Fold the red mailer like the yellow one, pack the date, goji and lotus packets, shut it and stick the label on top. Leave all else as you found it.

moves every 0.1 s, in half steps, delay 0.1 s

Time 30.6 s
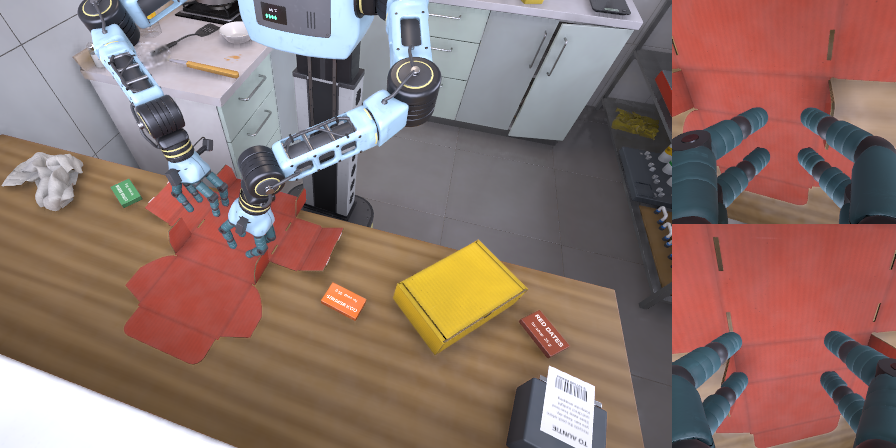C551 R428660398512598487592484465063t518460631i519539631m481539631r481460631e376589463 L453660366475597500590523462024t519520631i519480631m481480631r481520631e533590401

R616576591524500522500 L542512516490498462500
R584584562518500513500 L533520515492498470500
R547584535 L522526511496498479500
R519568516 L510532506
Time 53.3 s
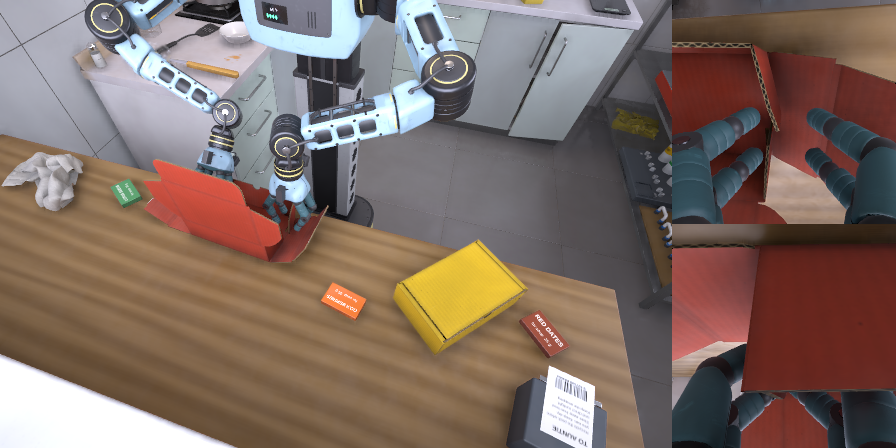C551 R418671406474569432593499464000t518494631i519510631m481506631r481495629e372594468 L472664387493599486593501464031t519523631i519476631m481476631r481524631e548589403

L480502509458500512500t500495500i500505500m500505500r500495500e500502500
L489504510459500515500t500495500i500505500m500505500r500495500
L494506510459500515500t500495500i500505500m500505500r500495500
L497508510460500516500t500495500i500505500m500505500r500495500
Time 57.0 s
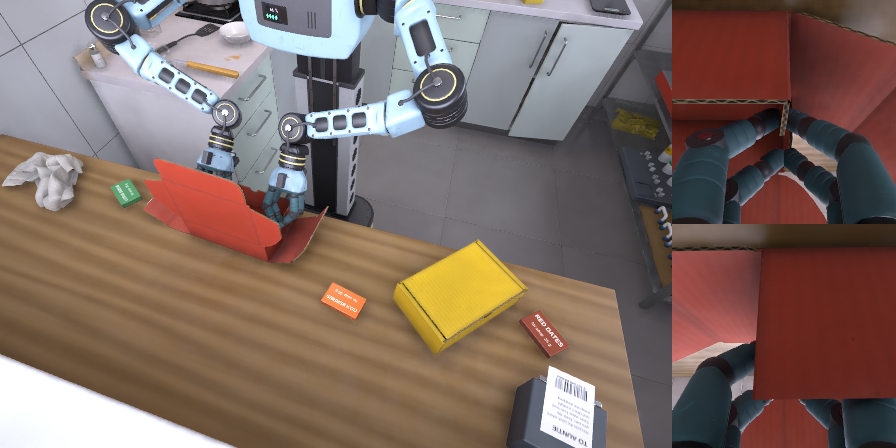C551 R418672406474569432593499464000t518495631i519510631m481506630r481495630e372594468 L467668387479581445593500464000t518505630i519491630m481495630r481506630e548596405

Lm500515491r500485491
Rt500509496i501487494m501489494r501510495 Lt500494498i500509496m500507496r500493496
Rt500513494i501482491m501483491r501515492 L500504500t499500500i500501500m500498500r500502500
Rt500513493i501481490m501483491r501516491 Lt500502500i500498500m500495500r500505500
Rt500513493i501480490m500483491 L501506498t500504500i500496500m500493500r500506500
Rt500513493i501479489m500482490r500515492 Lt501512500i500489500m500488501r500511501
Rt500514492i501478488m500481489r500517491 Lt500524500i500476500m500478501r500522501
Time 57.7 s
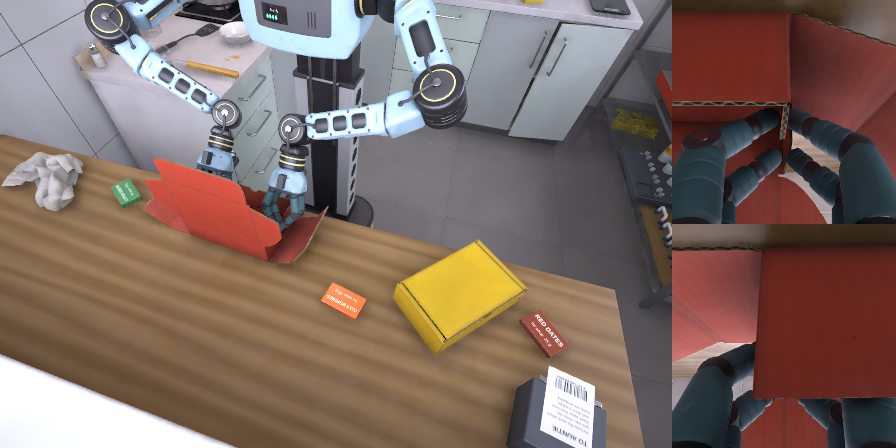C551 R418672406474569432593499464000t518496630i519509630m481505630r481497628e372594468 L467669386479581445593500464008t518511630i519486630m481487630r481513630e548596405

Rt500515492i501477487m500480488r500517490 Li500483501m500481501
Rt500515491i501476486m500479487r500518489 Lt500512500
Rt500516491i501475486m500478486r500520488 Li500497500
Rt500517490i501474485m500476485r500521487
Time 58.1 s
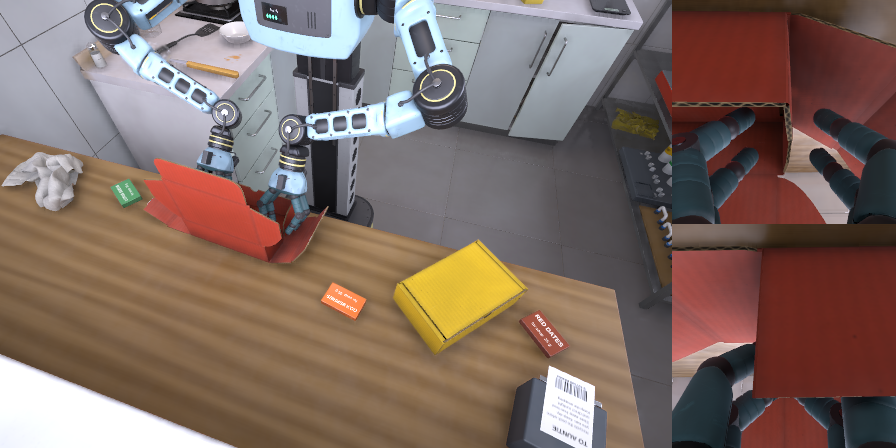C551 R418672406474569432593499464000t518496630i519509630m481506630r481496629e372594468 L467669386479581445593500464045t518530631i519469631m481469631r481531631e548596405

Ri501473484m500475484r500522486 L501498503
Rt500518489i501472483m500474483r500523485 L501496503r500499500
Rt501519489i501472482m500473482r500524485 L501490503r500499500
Rt501520488i501471481m500472481r500525483 L501484503
Ri501470480m500471480 L504464500512502500500
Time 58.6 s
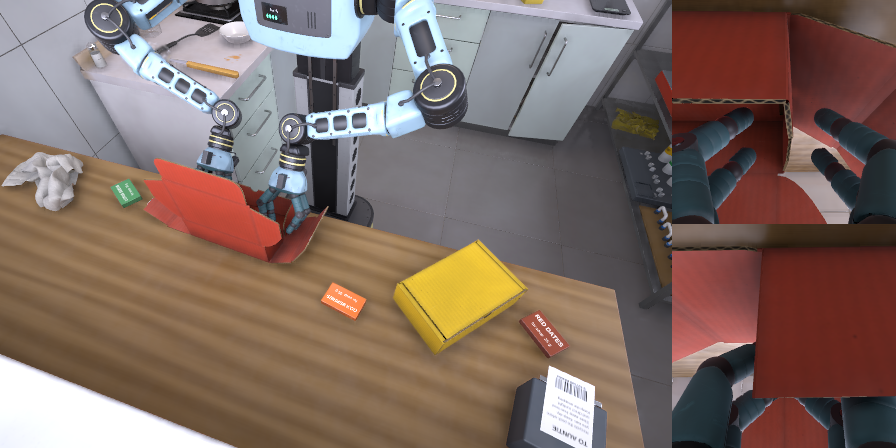C551 R418672406474569432593499464000t518496630i519509630m481506630r481496629e372594468 L467668387479581445593500464045t518531631i519469631m481469631r481531631e549595405

Rt500521487i501469479m500470479r500527482 L511436497534506502500
Rt500522486i501468478m500469478r500527481 L522418490556510508500
Ri501467477m500468477r500528480 L534420483567514517500
Rt500523485i501466476m500467476r500529479 L543430475570516528500
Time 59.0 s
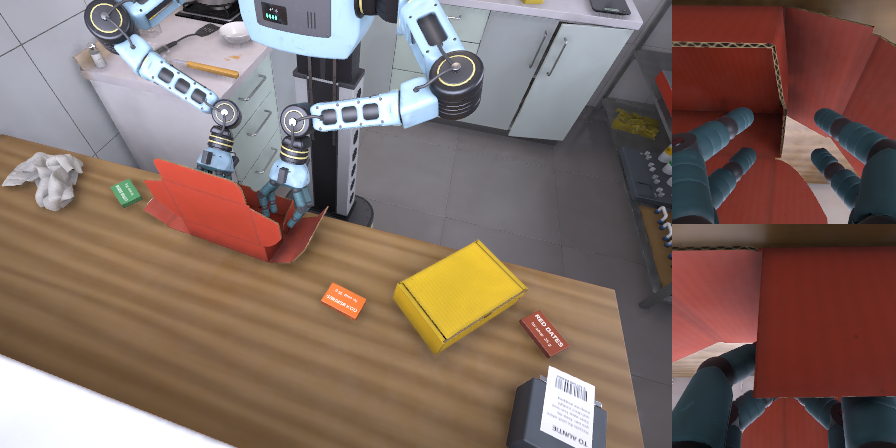C551 R418672406474569432593499464000t518496630i519509630m481506630r481496629e372594468 L470658386475591467592510461045t518531631i519469631m481469631r481531631e557587405

Ri501466475m500467475r500530478 L552442468569514537500
Rt500524484i501465474m500466474r500531477 L560452462568514543500
Rt501525483i501464473m500465472r500531475 L571464456566512546500
Ri501463472m500464471r500532474 L587486452557510548500
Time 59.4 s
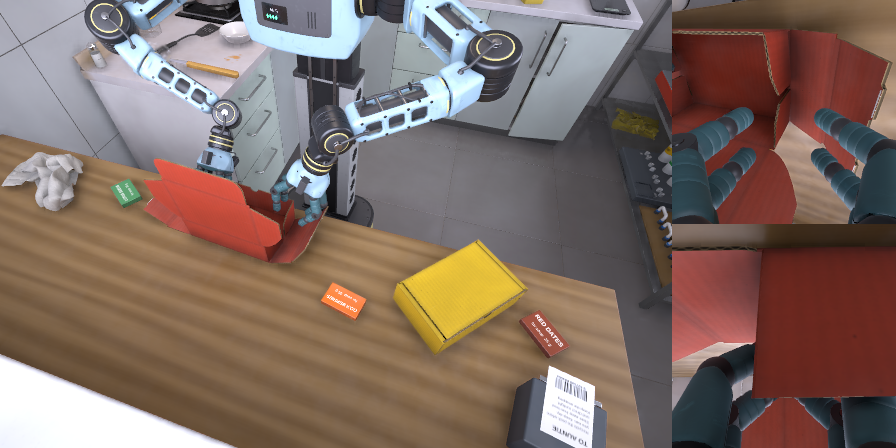C551 R418672406474569432593499464000t518496630i519508630m481506630r481497628e372594468 L479650381456590505583542464045t518531631i519469631m481468631r481531631e570583411

Rt501526482i501463471m500463470r500533473 L606514447543508545500
Ri501462470 L618548447528504538500
Ri501462470 L617578453516502531500
Ri501462470 L594598463510500522500
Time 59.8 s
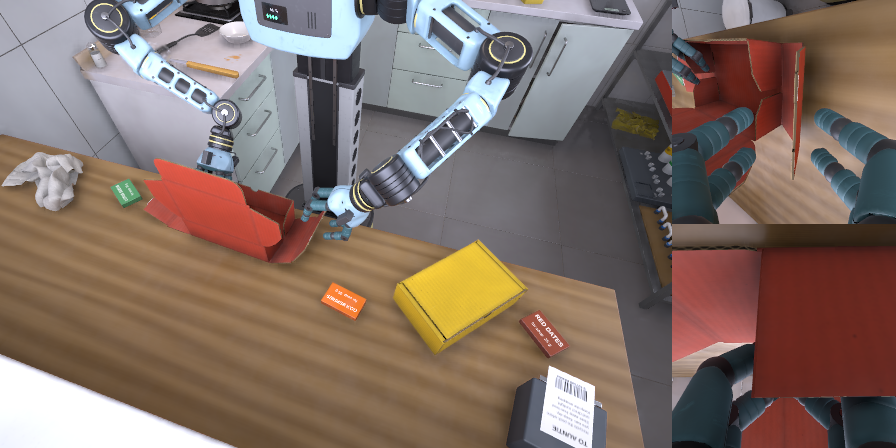C551 R418672406474569432593499464000t518496630i519508630m481506630r481497628e372594468 L496655373438575524570566473045t518531631i519469631m481468631r481531631e576588416

Rt500526481i501462470 L563608477e474546493
Ri501462470 L534592490
Ri501462470 L514560499
Ri501462470
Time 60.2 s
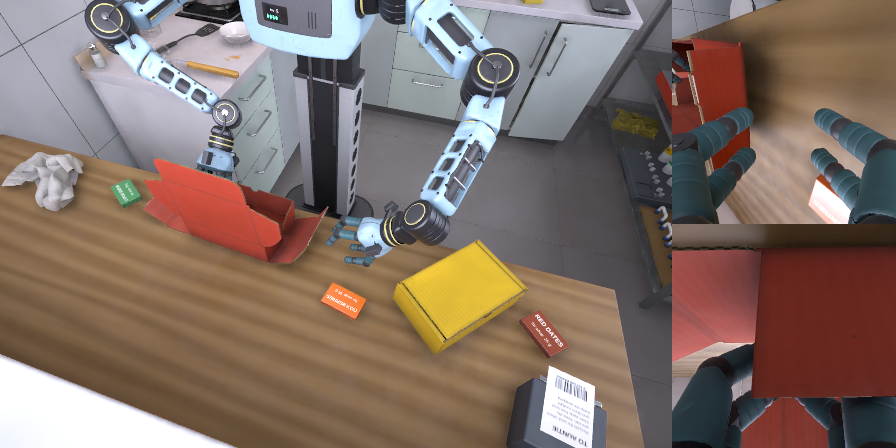C551 R418672406474569432593499464000t518496630i519508630m481506630r481497628e372594468 L504670370433570526565571475045t518531631i519469631m481468631r481531631e572595416

Ri501462470
Ri501462470
Ri502462470
Ri502462470
Ri502462470
Ri502462470 L497498501
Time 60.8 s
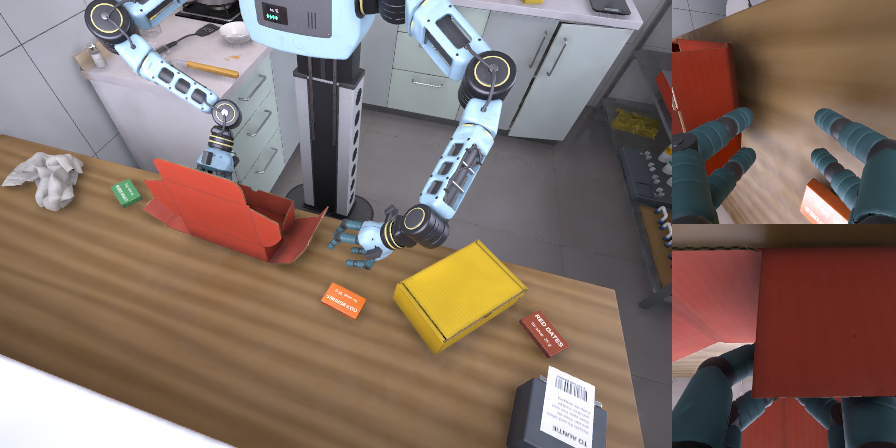C551 R418672406474569432593499464000t518496630i519508630m481506630r481497628e372594468 L505671370434571525566571475045t518531631i519469631m481468631r481531631e572595416

Rt501526482i502462470
Ri502462470
Ri502462470 L497498501
Rt500526482i502462470
Ri502462470
Ri502462470
Ri502462470 Li500509500m500508500
Ri502462470 Li500510500m500509501
Ri502462470 Li500510500m500517496
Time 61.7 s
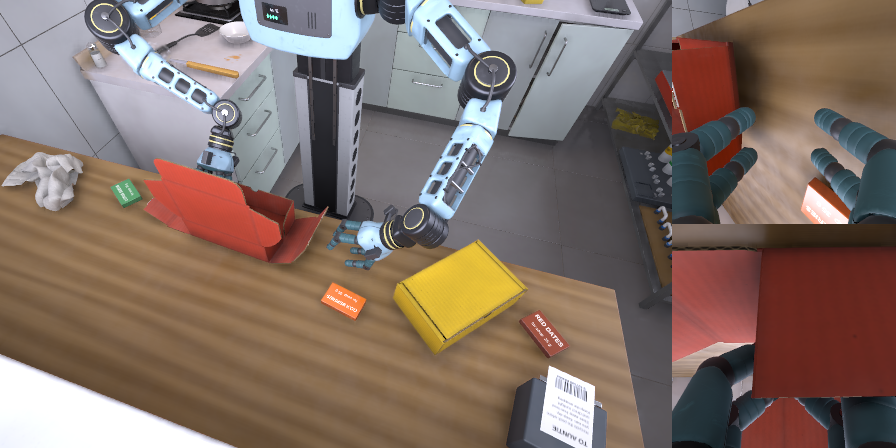C551 R418672406474569432593499464000t517496630i519508630m481506630r481497628e372594468 L504671370434571525566571475039t518531631i519475631m481474631r481531631e572595416

Ri502462470 Li500510500m500517495
Ri502462470 Lm500516495
Ri502462470 Lm500516493
Ri502462470 Lm500515492
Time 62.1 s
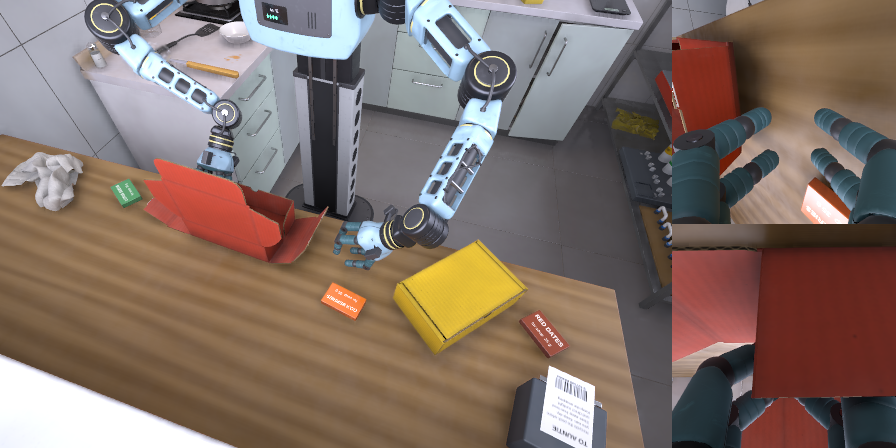C551 R418672406474569432593499464000t517496630i519508630m481506630r481497628e372594468 L504671370434571525566571475030t518531631i519484631m481493626r481531631e572595416

Ri502462470 Lm500514491
Ri502462470 Lm500514491
Ri502462470 Lm500513490
Ri502462470 Lm500512489
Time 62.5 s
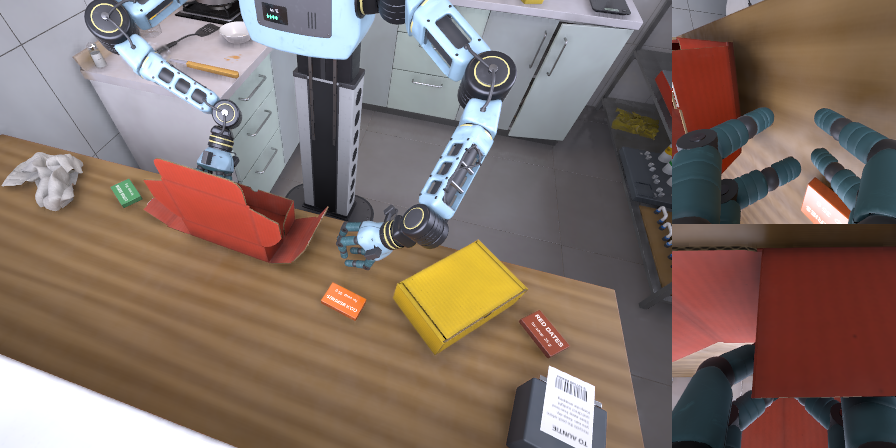C551 R418672406474569432593499464000t517496630i519508630m481506630r481497628e372594468 L504671370434571525566571475030t518531631i519485631m481510615r481531631e572595416

Ri502462470 Lm500510489
Ri502462470 Lm500507490
Ri502462470 Lm500505492
Ri502462470 Lm500503493
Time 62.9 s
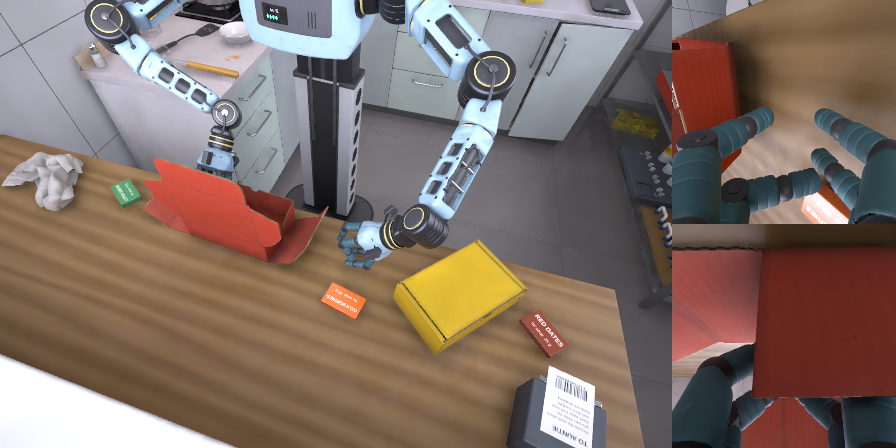C551 R418672406474569432593499464000t517496630i519508630m481506630r481497628e372594468 L504671370434571525566571475029t518531631i519485631m481520603r481531631e572595416

R499506502i502462470 L490494505m500502493
Ri502462470 L469486512m500501494
R499508502i502462470 L449482519501502503500m500501494
Ri502462470 L436484525501502505500m500500494
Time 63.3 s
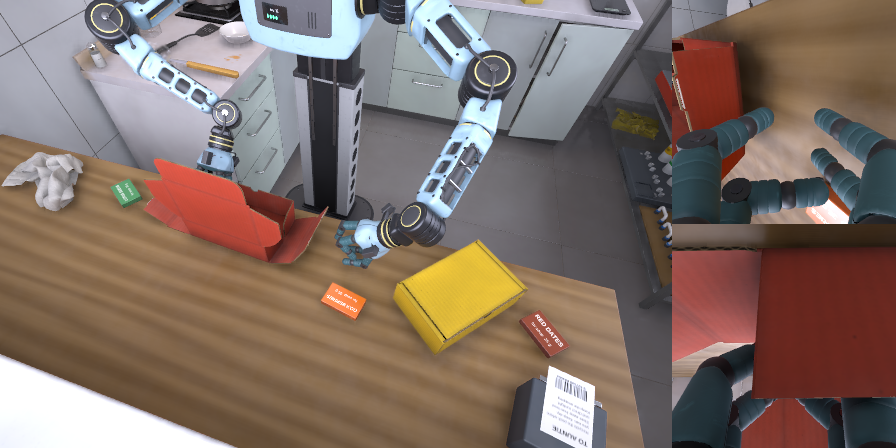C551 R418672406474569432593499464000t517496630i519508630m481506630r481497628e372594468 L501670371434571525566571475029t518531631i519485631m481521596r481531631e572595415

Ri502462470 L430484528504502509500m500500494
Ri502462470 L424480529507500516500m500500494
Ri502462470 L421470530508500519500m500500494
Ri502462470 L419460531506500517500m500500494e488500493
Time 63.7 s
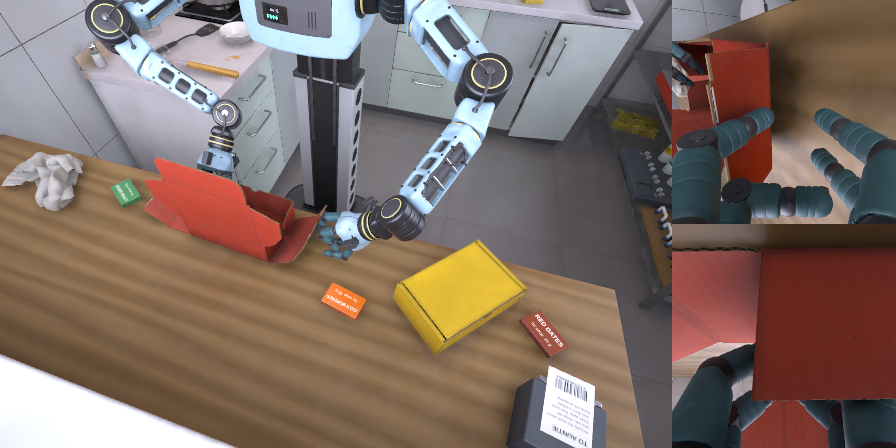C551 R418672406474569432593499464000t517496630i519508630m481506630r481497628e372594468 L489667376429565528561576476029t518531631i519485631m481522589r481531631e570596415

Ri502462470 L415458533505500515500
Ri502462470 L411466535504500512500
Ri502462470 L414480535i500499500
Ri502462470 L420494532501500503500i500498500
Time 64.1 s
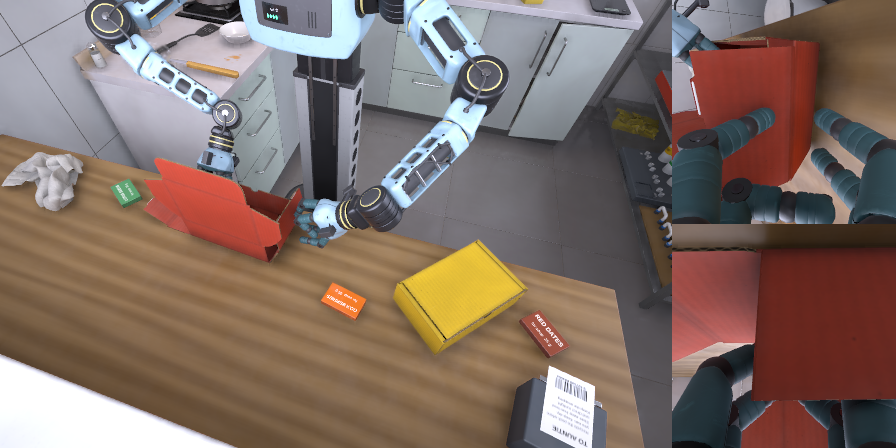C551 R418672406474569432593499464000t517496630i519508630m481506630r481497628e372594468 L476661381425559530555581478028t518531631i519486631m481522585r481531631e567597413

Ri502462470 L433506530490500485500i500497501
Ri502462470 L444514527478498463500i500496502e467464469
Ri502462470 L455518524461496441500
Ri502462470 L463520522448494424500
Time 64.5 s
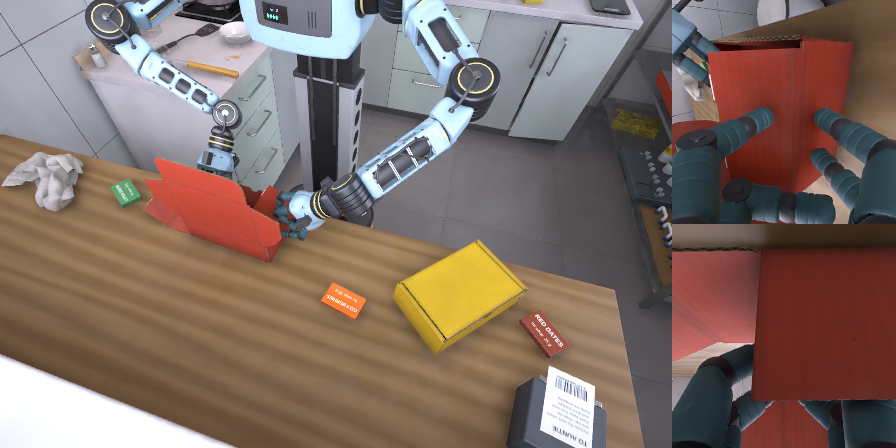C551 R418672406474569432593499464000t517496630i519508630m481506630r481497628e372594468 L466663385435572524567569472031t518531631i519484631m481522585r481531631e562593409

Ri502462470 L473524519437490418500i500499501
Ri502462470 L479528511433486418500i500501500
Ri502462470 L484530504435484429500i500504499
Ri502462470 L489530498443484447500i500506498
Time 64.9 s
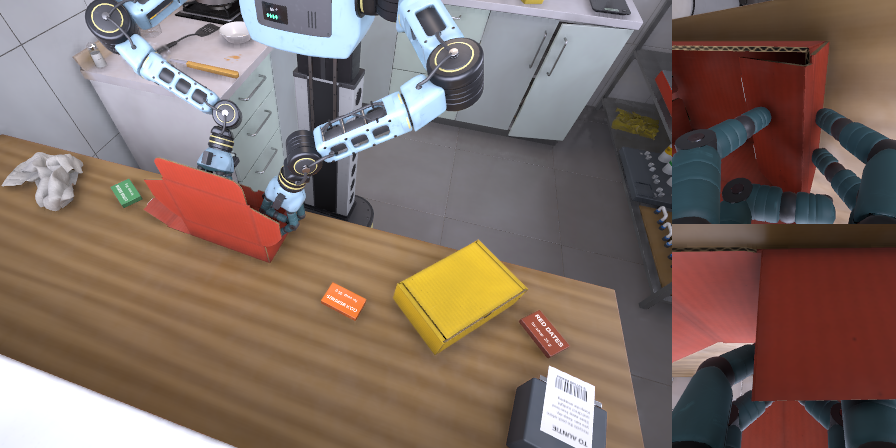C551 R418672406474569432593499464000t517496630i519509630m481506630r481497628e372594468 L463668388473596493589522461032t518531631i519483632m481522585r481531631e546582401

Ri502462470 L496526495457488467500i500507498
Ri502462469 L506522494472492481500i500507498
Ri502462469 L514516492483496490500i500504498
Ri501462469 L522510490i500501499
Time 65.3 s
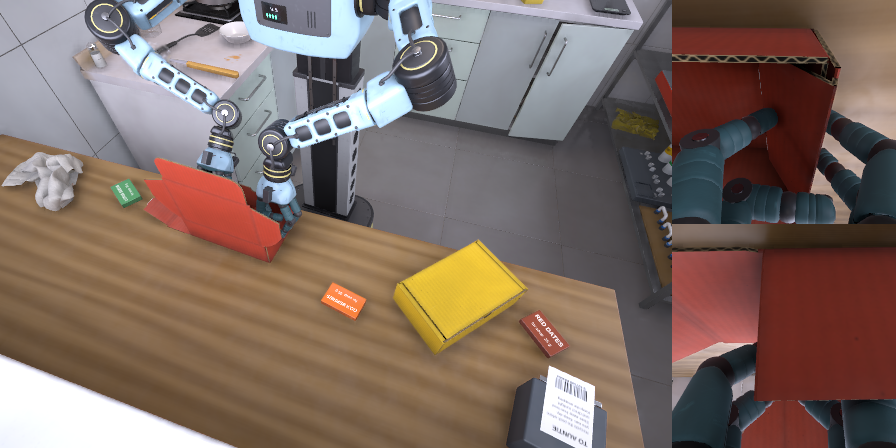C551 R418672406474569432593499464000t517496630i519508630m481506630r481497628e372594468 L463672387488595473593501463026t518531631i519488630m481522585r481531631e537582400

Ri501462470 L529506487i500497501
Ri501462470 L531504488i500496502e521492501
Ri501462469 L527504490
Ri501462469 Li500504500
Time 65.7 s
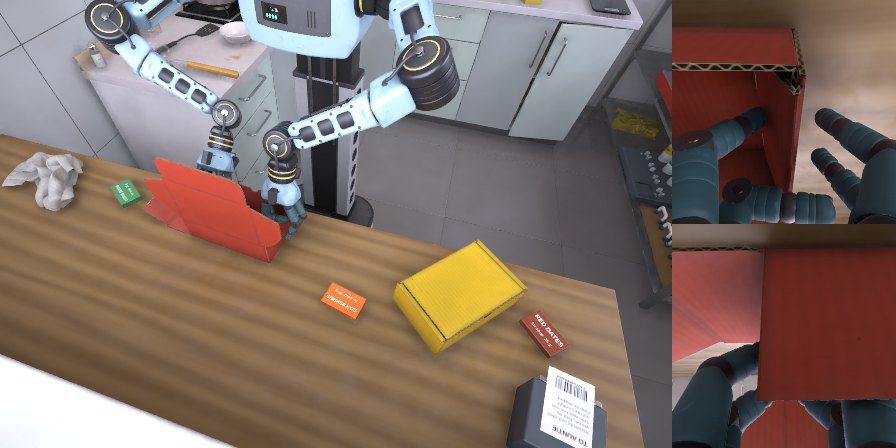C551 R418672406474569432593499464000t517496630i519509630m481506630r481497628e372594468 L467672385489595471593500464037t518531631i519477633m481522585r481531631e540581400

Ri501462469 Li500512498
Ri501462469 Li500514498
Ri501462469
Ri501462469 L508504495
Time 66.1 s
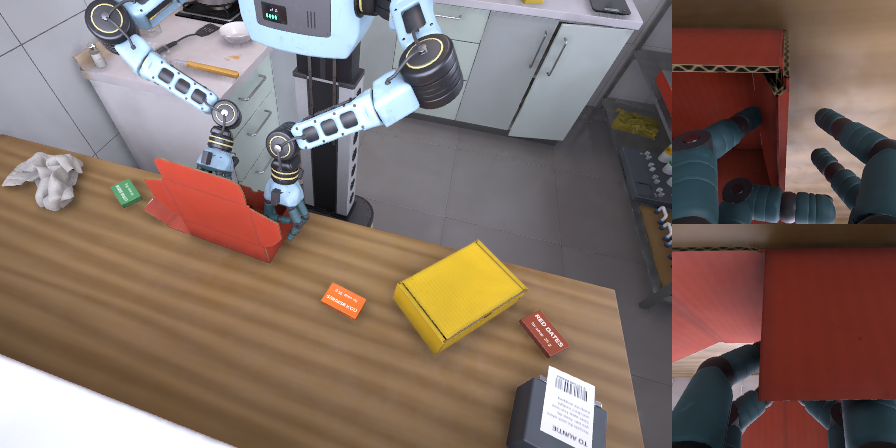C551 R418672406474569432593499464000t517496630i519509630m481506630r481497628e372594468 L468672385489595471593500464037t518531631i519477633m481522585r481531631e540581400

Ri501462469
Ri501462469 L507506497
Ri501462469 L505512496
Ri501462469 L504516498498500496500
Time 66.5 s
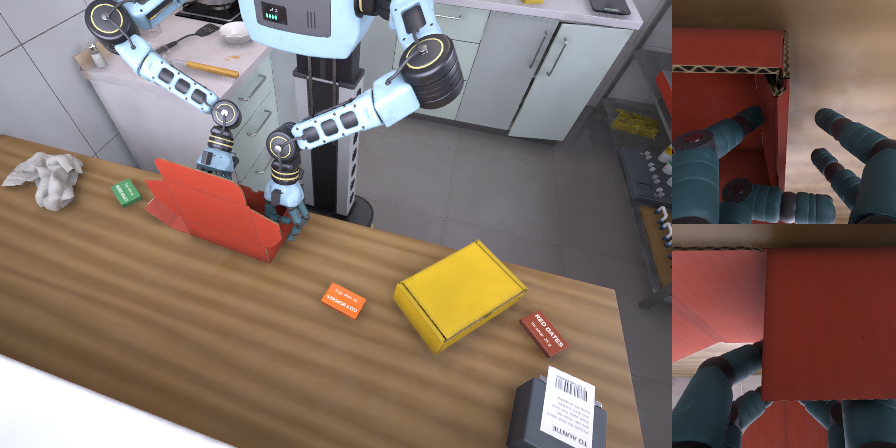C551 R418672406474569432593499464000t517496630i519509630m481506630r481497628e372594468 L468672385489595471593500464036t518531631i519478633m481522585r481531631e540581400

Ri501462469 L503520499499498495500
Ri501462469 L503520499498498492500
Ri501462469 L502520501498498492500
Ri501462469 L502520501m500498503
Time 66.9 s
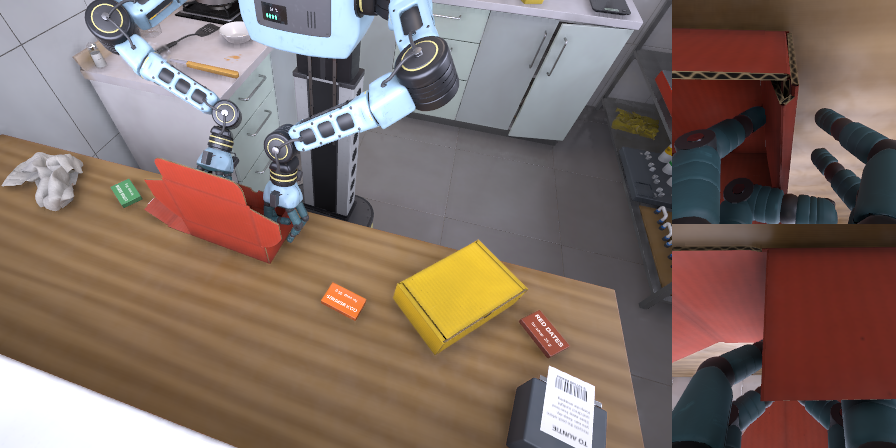C551 R418672406474569432593499464000t517496630i519509630m481506630r481497628e372594468 L467674385491595470594497465034t518531631i519481633m481522581r481531631e538582400

Ri501462469 L502520501499500495500i500510498m500497508
Ri501462469 Li500509498m500496512
Ri501462469 Li500509498m500496512
Ri501462469 Li500508498
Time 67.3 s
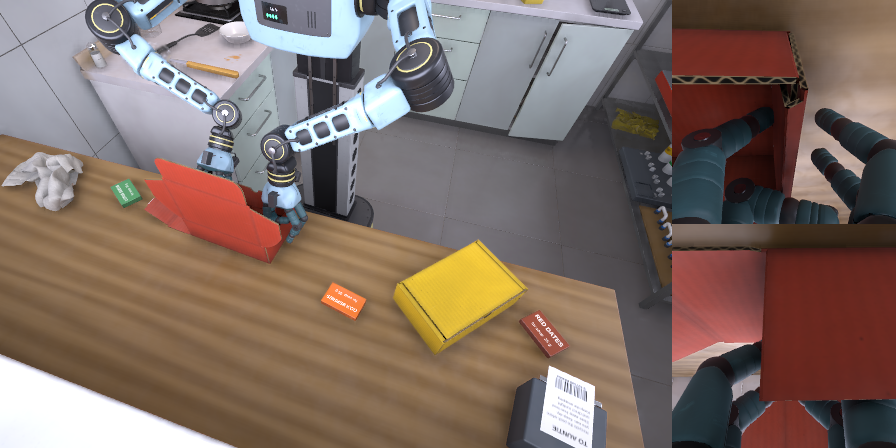C551 R418672406474569432593499464000t517496630i519509630m481506630r481497628e373594468 L467674385493595469594495465027t518531631i519487632m481521579r481531631e536583400

Ri501462469
Ri501462469 L504514500501498498500
Ri501462469
Ri501462469
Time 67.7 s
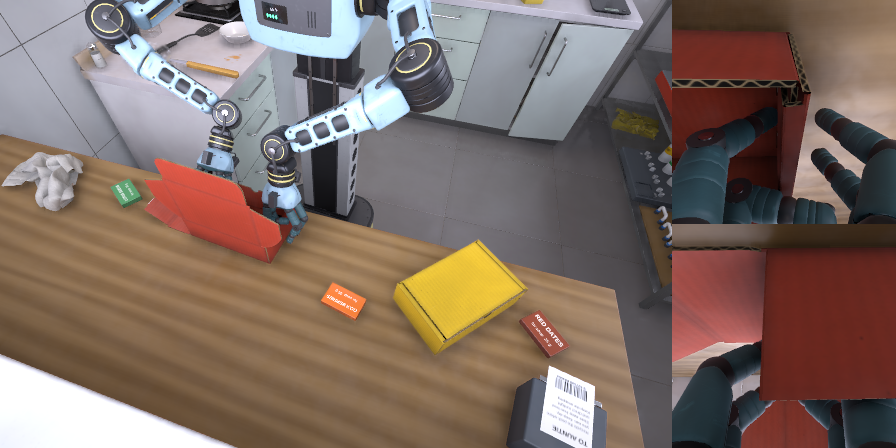C551 R418672406474569432593499464000t517496630i519509630m481506630r481497628e372594468 L467675385493595469594495466026t518531631i519489632m481521580r481531631e536583400

Rt501521486i501467477m500468477r500528480
R493504503t500509496i501486493m500487493r500512494
R488502504t500499500i500501500m500501500r500499500
R484498507t500497500i500503500m500504500r500496501
R485494505t500495500i500504500m500505500r500494501
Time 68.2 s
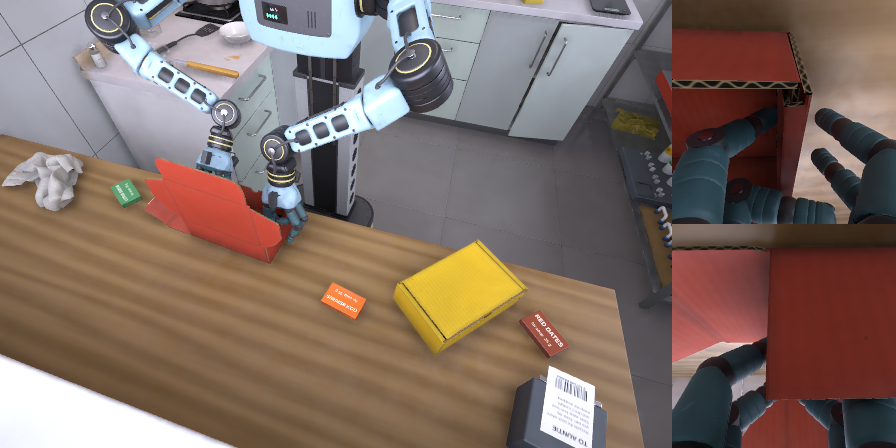C551 R417672406474569432593499464000t517495630i519511630m481508631r481497628e371594469 L467675385493595468594495466026t518531631i519489632m481520580r481531631e536583400

R489480507t501482500i500516500m500514500r500480502
R493462508t501476501i500522501m500520501r500468502
R492434514510498492500i500515500r500478501
R485416517519496481500m500511500r500489501
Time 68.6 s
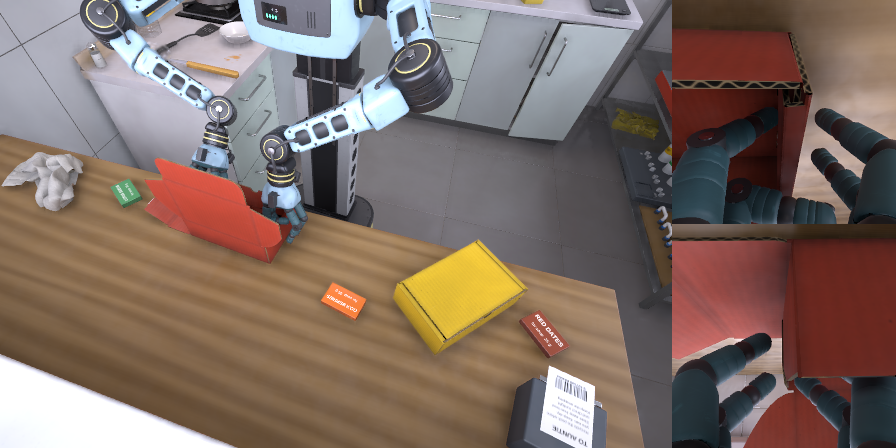C551 R415668407475569433593499464036t518474631i519527631m481523631r481474631e368590472 L467675385493595468594495466025t518531631i519489632m481520580r481531631e536583400

R474424520531490467500i500502500e443420568
R467446520541488455500e445422579
R461470519548486447500e456432576
R459480515548486443500e466444568
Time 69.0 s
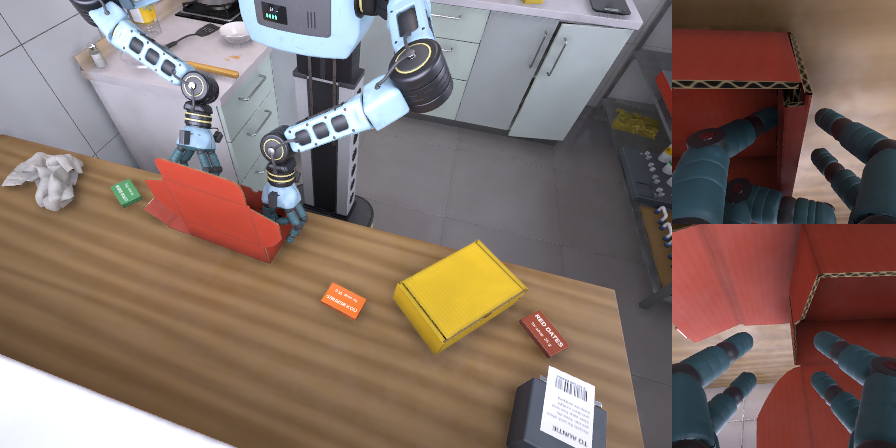C551 R411658411491583446594489467046t518469631i519531631m481531631r481469631e360578483 L467675385493595468594495466025t518531631i519489632m481520580r481531631e536583400

R457484514549486441500
R452488513548486440500
R439498517540486438500
R420514524529486436500
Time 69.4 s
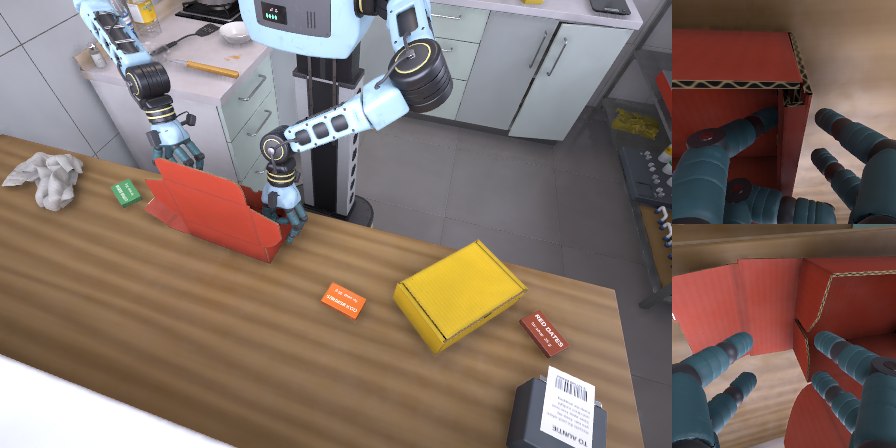C551 R404656415522593471590469469046t518469631i519531631m481531631r481469631e357574491 L467675385493595468594495466025t518531631i519489632m481520580r481531631e536583400

R401538534511490439500
R392560540497494447500
R415572533491498464500
R447576522493500480500
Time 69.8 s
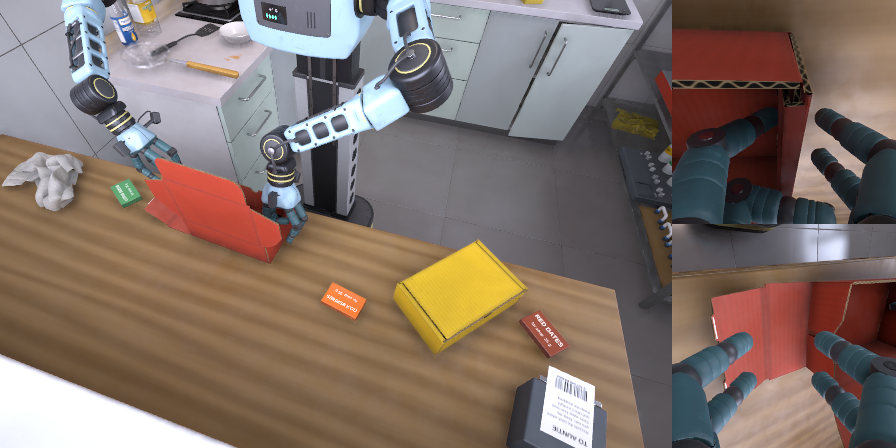C551 R389662420553582480577443470046t518469631i519531631m481531631r481469631e355582499 L467675385494595468594495466025t518531631i519489632m481520580r481531631e536583400

R479556508
hold
hold
R503502499499500502500
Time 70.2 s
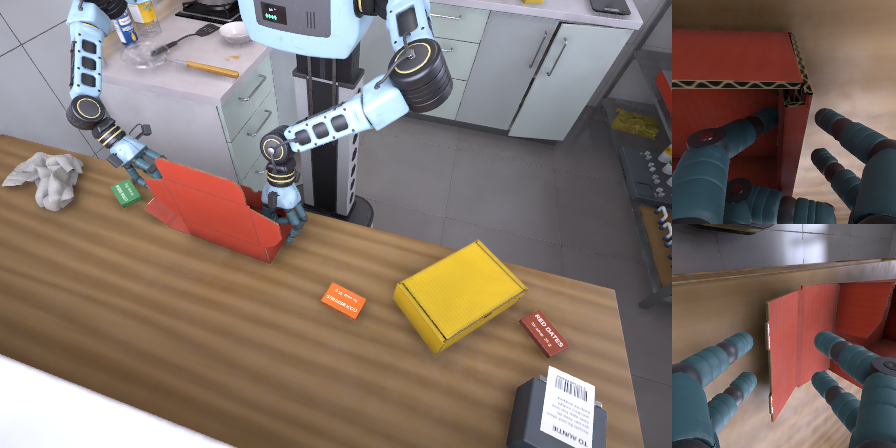C551 R385671422558578478573438471046t518469631i519531631m481531631r481469631e356586498 L467675385493595468594495466025t518531631i519489632m481520580r481531631e536583400

hold
hold
R504520500
R508536498e507514481
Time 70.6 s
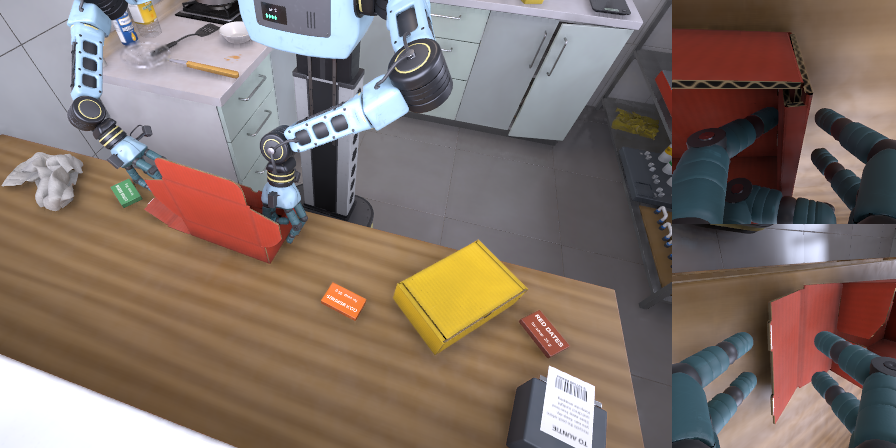C551 R385671422558579478573438472046t518469631i519531631m481531631r481469631e356587498 L467675385494595468594495466025t518531631i519489632m481520580r481531631e536583400

R520538493499502497500e508516475
R531524488e507512476
R536508487497502493500
R539496486495500492500
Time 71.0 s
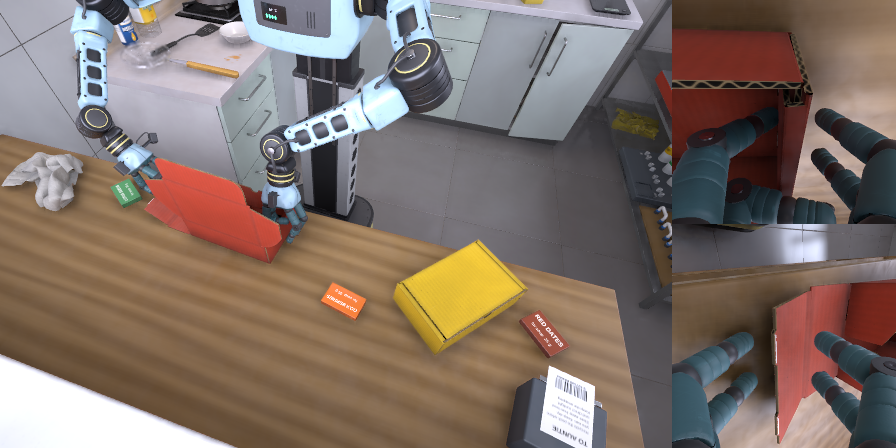C551 R388676420559578477572437472045t518470631i519531631m481531631r481470631e357589495 L467675385494595468594495466025t518531631i519489632m481520580r481531631e536583400

R535478488495500490500
R529454490496500488500
R533420487496500488500
R546396481496500488500
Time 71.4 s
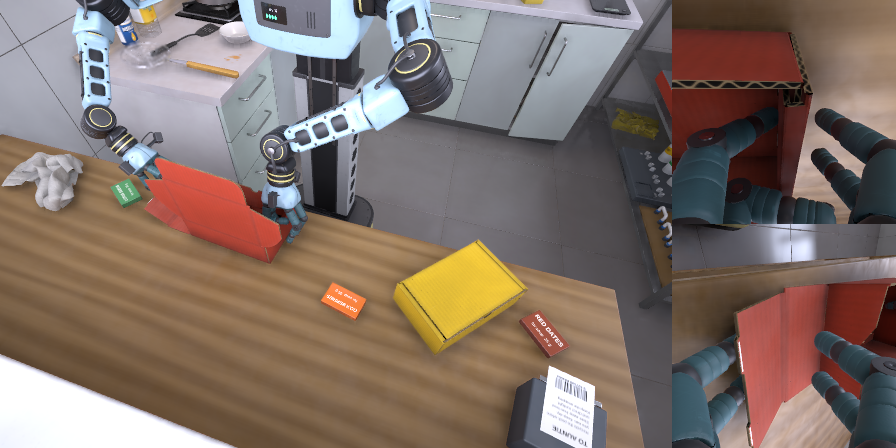C551 R393670418563573475568432473046t518469631i519531631m481531631r481469631e357588496 L467675385494595468594495466025t518531631i519489632m481520580r481531631e536583400

R573388472e493460500
R598392461e498458480
R618414454
R627438452t500501500
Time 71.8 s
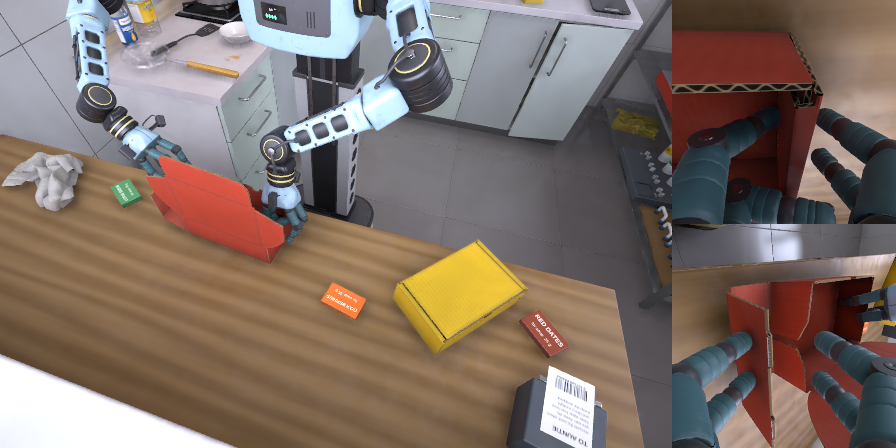C551 R406653413565571474566430474047t518468631i519531631m481531631r481468631e356581495 L467675385494595468594495466024t518531631i519490632m481520580r481531631e536583400

R616466458r500502500
R584486469
R511496497
R438500526e487500541
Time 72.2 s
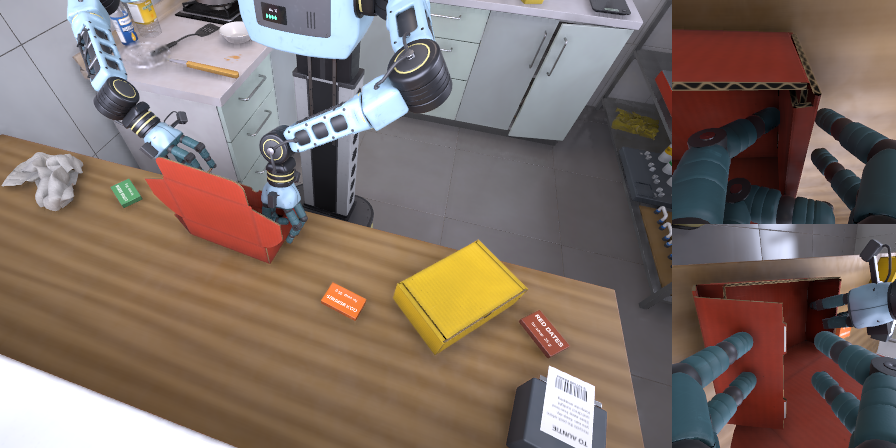C551 R420649408565571474566430474046t518469631i519531631m481531631r481469631e358581487 L467675385494595468594495466024t518531631i519490632m481520580r481531631e536583400

R383502547e479498569
R362508555e480498579
R357522556e487504569
R361540557
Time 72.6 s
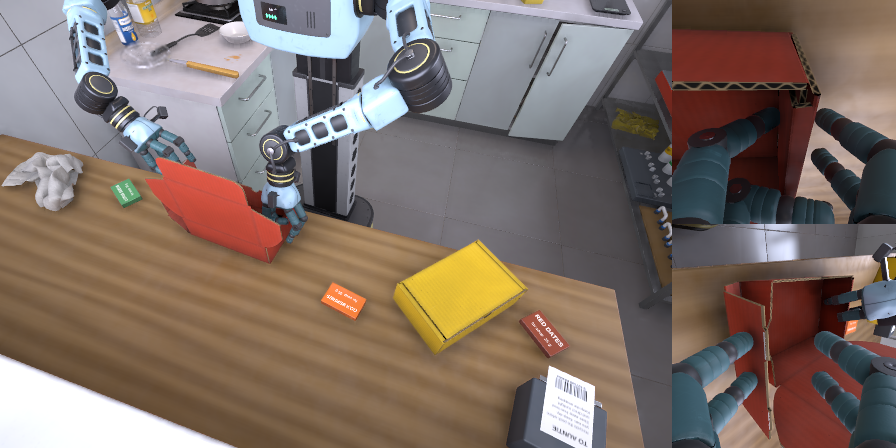C551 R401650415566570474566429474046t518469631i519531631m481531631r481469631e355580499 L467675385494595468594495466024t518531631i519490632m481520581r481531631e536583400

R371566551r500499500
R389588545
R419602533
R450604521
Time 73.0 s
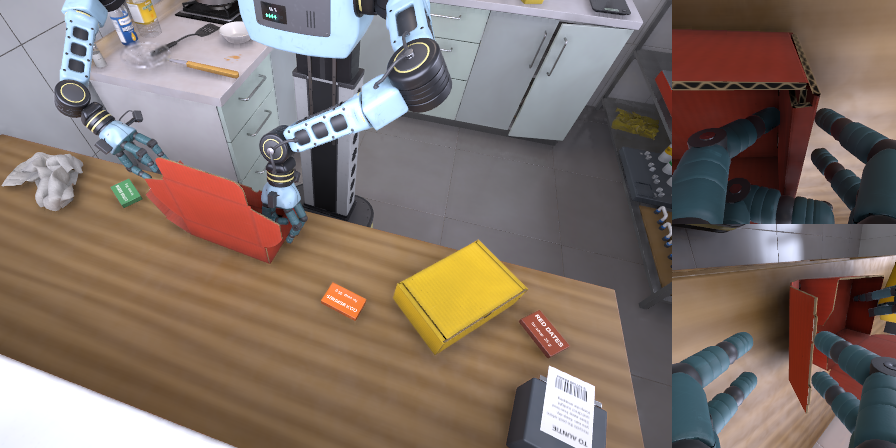C551 R382662423566570474565429474046t518469631i519531631m481531631r481469631e355585503 L467675385494595468594495466024t518531631i519490632m481520581r481531631e536583400

R478576510
R492542505
hold
hold
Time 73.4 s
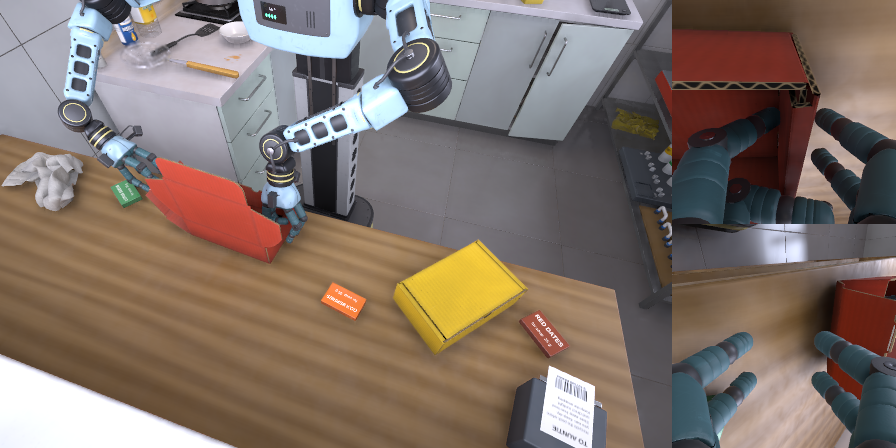C551 R379672424566570474565429474046t518469631i519531631m481531631r481469631e356589500 L467675385494595468594495466024t518531631i519490632m481520581r481531631e536583400

hold
R503500499
hold
hold
R505498499
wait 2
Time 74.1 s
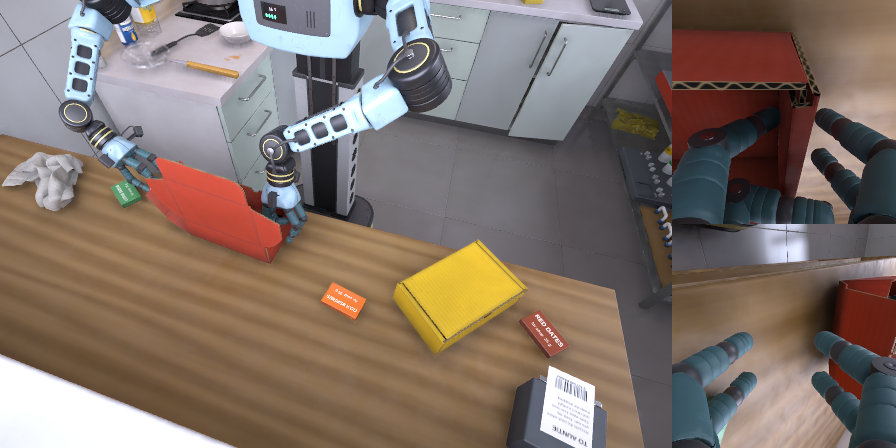C551 R379672424566570474566429474046t518469631i519531631m481531631r481469631e356589500 L467675385494595468594495466024t518531631i519490632m481520581r481531631e536583400

hold
Ri500492500m500491500
Ri500490501m500490501
Ri500490500m500483496
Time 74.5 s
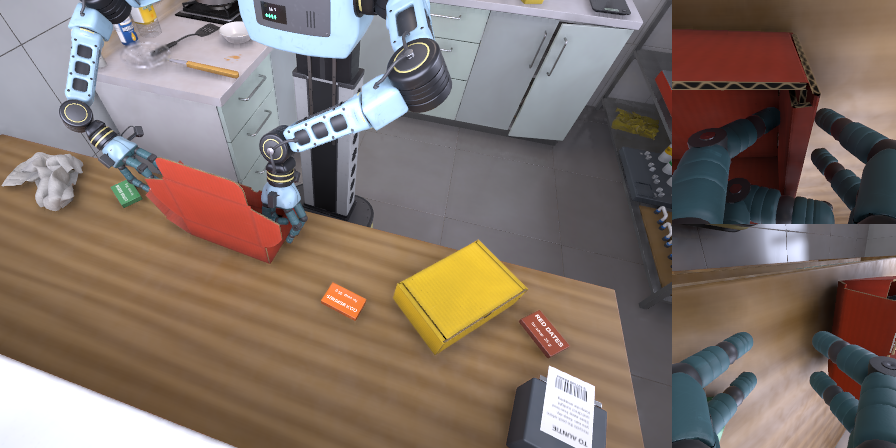C551 R379672424566570474566429474040t518469631i519526631m481525631r481469631e356589500 L467675385494595468594495466024t518531631i519490632m481520581r481531631e536583400

Ri500490500m500483495
Rm500484495
Rm500484493
Rm500485492
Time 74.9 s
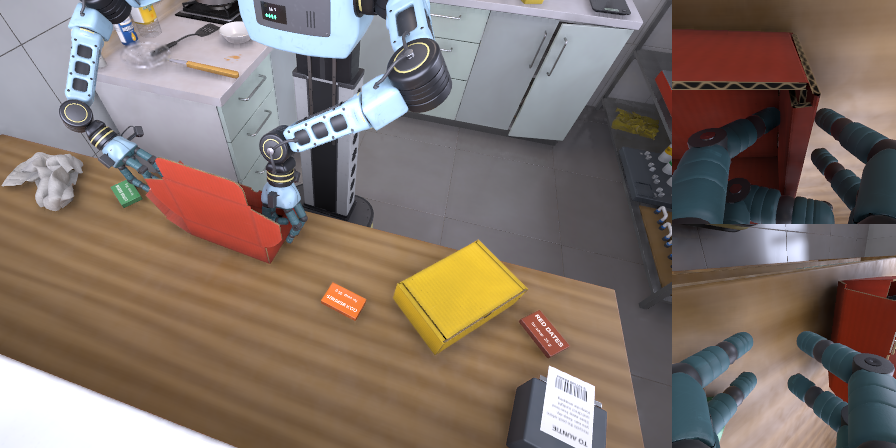C551 R379672424566570474566429474031t518469631i519516631m481506626r481469631e356589500 L467675385494595468594495466024t518531631i519490632m481520581r481531631e536583400

Rm500486492
Rm500486491
Rm500487490
Rm500488489
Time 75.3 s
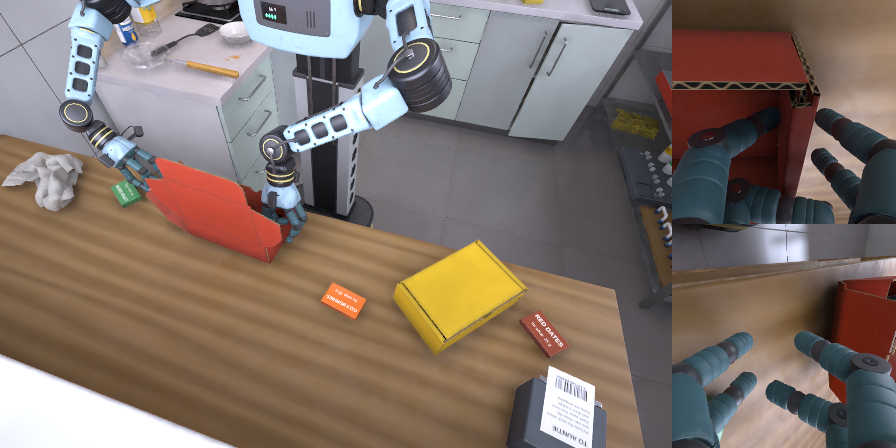C551 R379672424566570474566429474031t518469631i519516631m481489615r481469631e356589500 L467675385494595468594495466024t518531631i519490632m481520581r481531631e536583400

Rm500491490
Rm500494492
Rm500496493
R514494497m500498494e499492495
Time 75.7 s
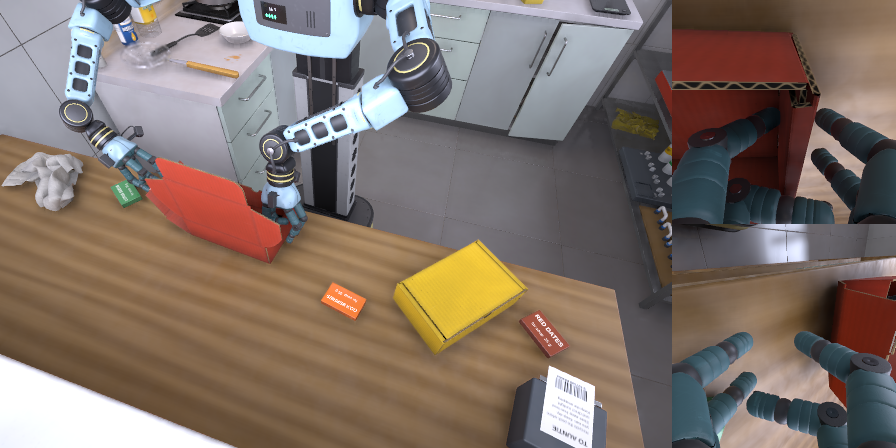C551 R379672424566570474566429474031t518469631i519516631m481480605r481469631e356589500 L467675385494595468594495466024t518531631i519490632m481520581r481531631e536583400

R534486490m500499494
R543482486m500499494
R534486490m500499494
R519492495m500499494
